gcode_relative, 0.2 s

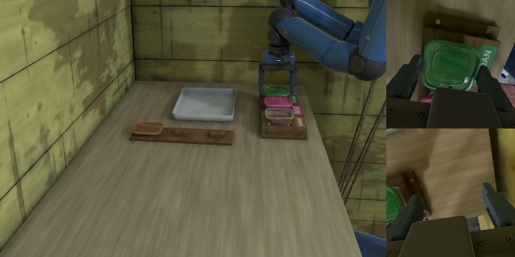R 353 -264 106, 17 -3 -99, -9 -100 1, 94. L 352 -116 60, 0 -12 -99, -100 0 0, 87. Base. Camera 444 1363 520, 11 -92 -38, -99 -12 -1

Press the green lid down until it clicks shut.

T2 G91 G1 X0.4 Y-7.9 Z9.0 A-3.5 B0.0 C0.0 S86.5
